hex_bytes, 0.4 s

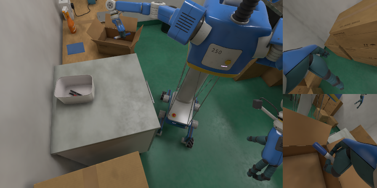R -122 776 973, 0 100 -1, 47 0 -88, 5, tips 18 32 107, 19 60 108, 7 45 65. L 389 523 80, 0 100 0, 30 0 95, 96, tips 15 12 123, 21 -106 124, 4 -106 125. Base. Camera 1731, 3 86 51, 100 -4 0

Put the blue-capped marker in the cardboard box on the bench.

81180984A7F77F97F8FE0800800800800800800800800800800800800800800800000800800800800800800800800800800800800
